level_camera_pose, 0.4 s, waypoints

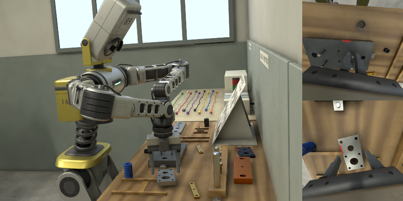R 18 442 1229, 0 100 0, 100 0 1, 75. L 29 419 1536, 0 100 0, 37 0 93, 15. Base. Camera 485, -1 16 99, 100 7 0
R505610557500600500600500501075 L507605634500600500537500593015 B500500500

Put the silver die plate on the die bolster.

R505615557 L516594643501600500520500598032
